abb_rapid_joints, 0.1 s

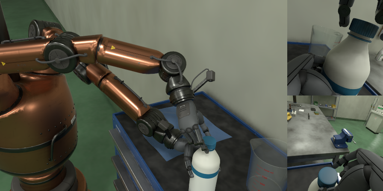R joints -15 76 -17 30 -53 60 129, 761 -161 197, 58 3 -81, 6 -100 0, 30, tips 12 10 105, 13 68 105, 5 36 62, -8 34 55. L joints -28 102 -46 29 23 -10 86, 767 -158 94, 52 -77 -37, -83 -55 -1, 63, tips 13 -1 105, 17 -76 106, 4 -76 105, -10 -77 102. Torso joints 273. Camera 796 -711 645, -30 81 -51, 94 35 -1
T_ROB_R: MoveAbsJ [-15.5,75.9,-17.4,30.4,-52.7,59.8,129.2], vmax, fine, tool0;
T_ROB_R: g_MoveTo 29.7;
T_ROB_R: Set_thumb [12.5,9.9,104.6];
T_ROB_R: Set_index [12.8,68.3,105.2];
T_ROB_R: Set_middle [5.2,36.1,62.2];
T_ROB_R: Set_ring [-8.2,33.7,55.5];
T_ROB_L: MoveAbsJ [-28.3,101.9,-46.3,28.6,22.6,-10.1,85.7], vmax, fine, tool0;
T_ROB_L: g_MoveTo 62.7;
T_ROB_L: Set_thumb [12.8,-1.0,104.6];
T_ROB_L: Set_index [17.5,-76.0,105.6];
T_ROB_L: Set_middle [3.5,-76.4,105.5];
T_ROB_L: Set_ring [-10.3,-76.6,102.0];
Set_torso [272.9];

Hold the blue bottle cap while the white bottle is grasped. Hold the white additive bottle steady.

T_ROB_R: MoveAbsJ [-15.0,76.9,-16.8,27.8,-52.1,61.1,128.1], vmax, fine, tool0;
T_ROB_R: g_MoveTo 22.4;
T_ROB_R: Set_thumb [12.5,14.9,104.6];
T_ROB_R: Set_index [12.8,63.3,105.2];
T_ROB_R: Set_middle [5.2,36.1,62.3];
T_ROB_R: Set_ring [-8.2,33.8,55.1];
T_ROB_L: MoveAbsJ [-28.2,102.0,-46.3,28.4,22.6,-9.9,85.7], vmax, fine, tool0;
T_ROB_L: g_MoveTo 47.8;
T_ROB_L: Set_thumb [15.8,-50.4,93.2];
T_ROB_L: Set_index [17.3,-46.9,101.7];
T_ROB_L: Set_middle [4.0,-59.4,103.3];
T_ROB_L: Set_ring [-10.5,-68.3,102.0];
